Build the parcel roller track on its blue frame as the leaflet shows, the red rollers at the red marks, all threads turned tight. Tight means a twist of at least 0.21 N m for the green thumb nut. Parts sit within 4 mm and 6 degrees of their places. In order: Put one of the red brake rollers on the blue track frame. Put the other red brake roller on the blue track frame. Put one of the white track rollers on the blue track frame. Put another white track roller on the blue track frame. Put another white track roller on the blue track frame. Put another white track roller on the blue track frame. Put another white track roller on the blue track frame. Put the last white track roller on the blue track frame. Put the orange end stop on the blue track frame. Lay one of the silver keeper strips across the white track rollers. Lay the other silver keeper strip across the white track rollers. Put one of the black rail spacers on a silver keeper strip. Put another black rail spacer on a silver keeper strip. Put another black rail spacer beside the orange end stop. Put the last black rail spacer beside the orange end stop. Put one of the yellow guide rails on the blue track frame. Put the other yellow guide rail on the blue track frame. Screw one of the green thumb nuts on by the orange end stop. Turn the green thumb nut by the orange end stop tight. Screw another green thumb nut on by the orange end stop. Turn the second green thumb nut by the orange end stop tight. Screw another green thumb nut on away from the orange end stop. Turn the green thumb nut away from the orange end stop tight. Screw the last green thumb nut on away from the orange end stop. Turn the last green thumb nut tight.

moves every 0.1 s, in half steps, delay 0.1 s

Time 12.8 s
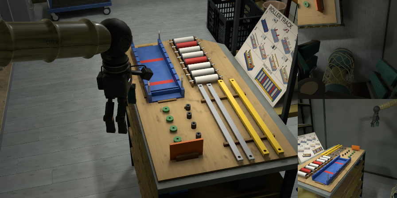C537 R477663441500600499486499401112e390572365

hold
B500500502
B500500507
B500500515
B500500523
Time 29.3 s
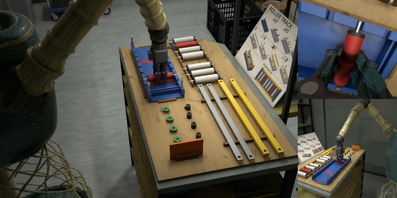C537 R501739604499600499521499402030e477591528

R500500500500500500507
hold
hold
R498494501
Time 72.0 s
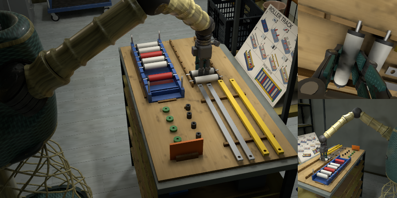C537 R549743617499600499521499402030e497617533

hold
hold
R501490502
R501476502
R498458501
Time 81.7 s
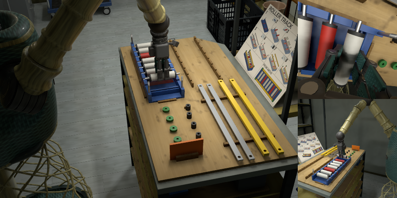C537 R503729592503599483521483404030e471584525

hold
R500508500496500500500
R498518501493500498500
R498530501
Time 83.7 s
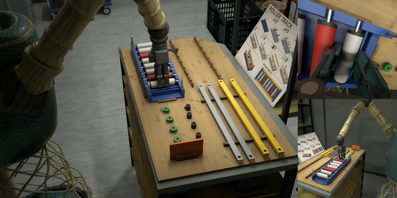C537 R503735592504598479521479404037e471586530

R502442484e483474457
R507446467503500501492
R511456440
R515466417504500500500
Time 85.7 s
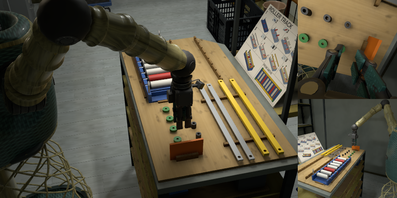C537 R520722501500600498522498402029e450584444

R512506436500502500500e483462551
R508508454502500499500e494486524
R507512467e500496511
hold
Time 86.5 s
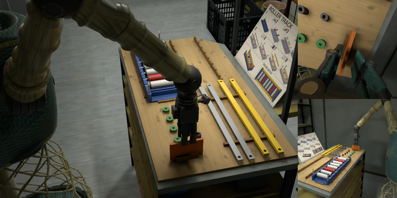C537 R522724488500600499521499402029e448579451

R500508504499500503500
R497514508
R496526506
R497534503e525512503
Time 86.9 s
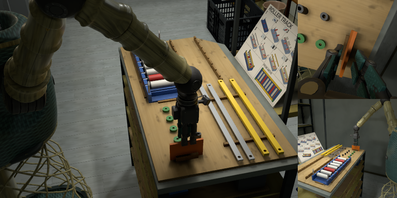C537 R522726489499600499521499402029e449580452

R500530500
R500520500
hold
hold
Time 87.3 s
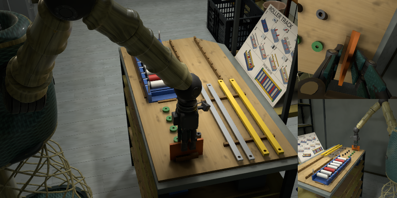C537 R522732489499600499521499402029e454582453

R498498501500500500470
R500500500
hold
hold
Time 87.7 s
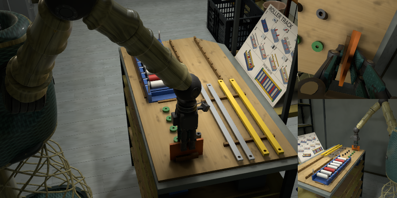C537 R522732489499600499521499402007e454582453

hold
hold
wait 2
R499498503
hold
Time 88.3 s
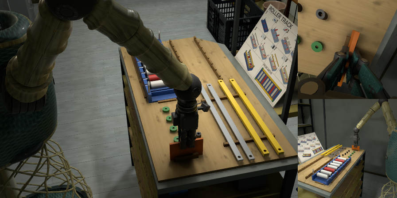C537 R522732489499600499521499402007e454582453

hold
R499488503
R497476503
R498460505
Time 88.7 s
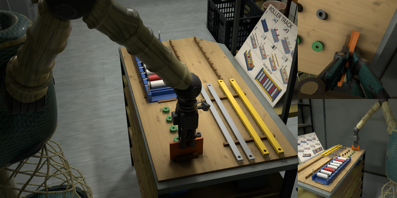C537 R522731489499600498521499402007e454582453

R497446510
R494434528e459472511
R490432547e461456556
R487434567e464448585
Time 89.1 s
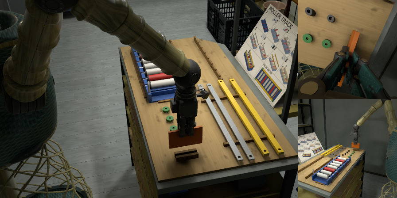C537 R521717494499600499521499402007e444574458

R485436579e464448600
R483442584e465456593
R482448586e469468576
R483452590
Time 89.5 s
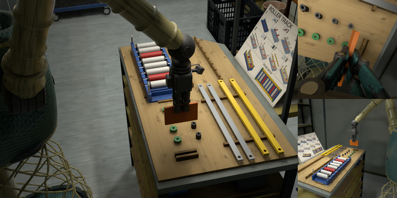C537 R517705512499600498521499402007e437565478

R483456595
R482462597e489490532
R482466597e493494531
R482472597e493492543
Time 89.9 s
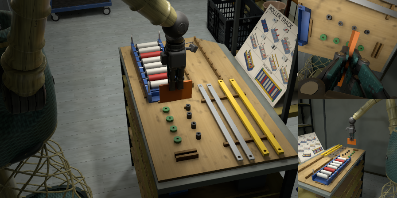C537 R514696533499600498521498402007e433562488

R481478600e496494551
R482484603
R481490602
R481502600
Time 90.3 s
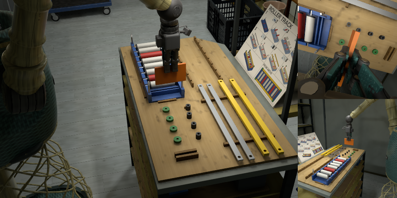C537 R510693554499600498521498402007e432560501

R481514602
R484532596
R484550587
R489568571
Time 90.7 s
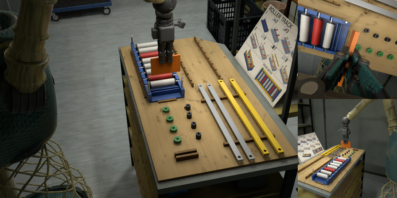C537 R506699575499600498521498402007e436563518

R490582553e548528559
R495580532
R498570516
R498548505
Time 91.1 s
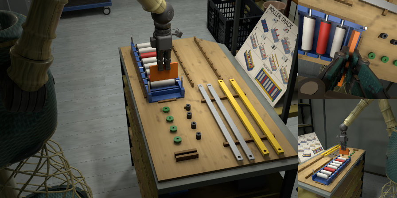C537 R505716583499600498521499402007e445569530

R498528501
R500512500
hold
hold
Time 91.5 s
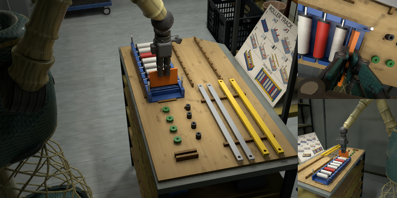C537 R505719583499600499521499402007e447570531

hold
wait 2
R501500497
hold
hold
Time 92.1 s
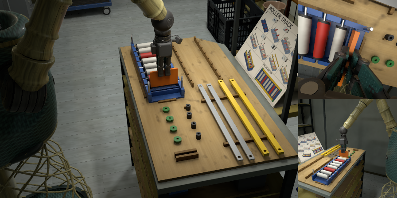C537 R505719583499600499521499402007e447570531

hold
R498508501502500499500
R498516501504502500500
R500522500
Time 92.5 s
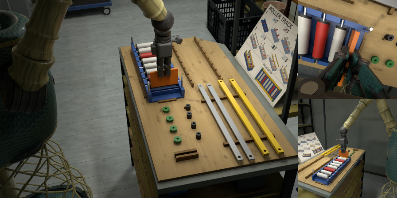C537 R505720583499600499521499402007e448570531

R500526500
R498530501
R499530503
R500526500
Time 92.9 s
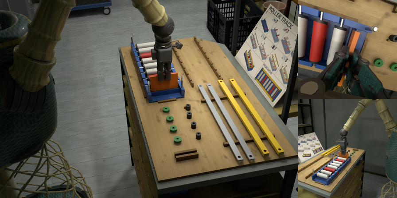C537 R505726583499600501520501402007e452573533

R500524500500500500500
hold
R498502501
hold
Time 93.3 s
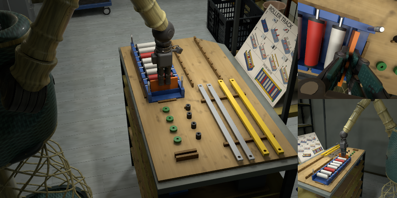C537 R505730583499600501520501402007e454575535

hold
R501502502500500500513
hold
hold
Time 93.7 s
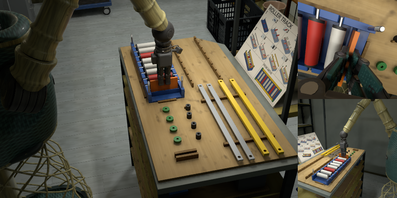C537 R505730583499600500520501402013e454575535

hold
R499492498
R499482498
R500468500
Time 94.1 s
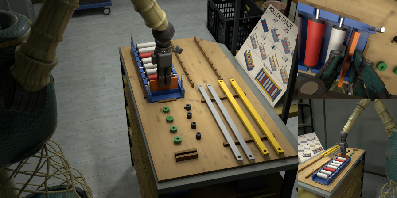C537 R505730583499600500520501402020e453574534

R500452500
R506446493500492500500
R519452482500482500500
R532470471500474500506
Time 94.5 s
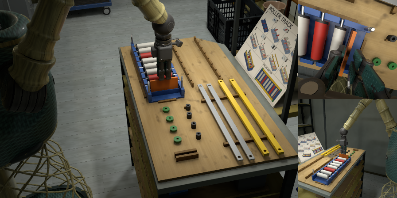C537 R506720582499600500525501403020e449570527

R540484465500466500500
R543494462500462500500
R543500462500462500500
R541506463499462498500e542522441
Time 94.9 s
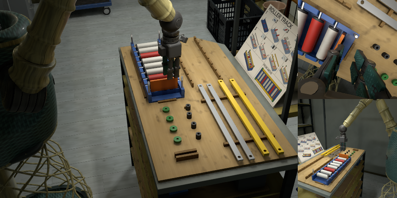C537 R514717574498600500548501412026e457572514

R543508462499462498500e542524443
R542512460500462500500
R542512460500462500500
R542514460499462498500
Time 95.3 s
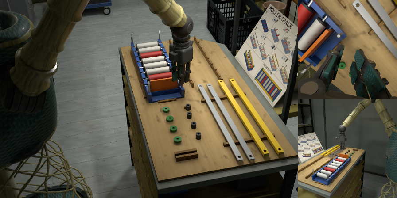C537 R524719566498600500571502430026e466578502

R541514463499462498500
R541516463499462498500
R543518462499462498500
R543520462500462500500
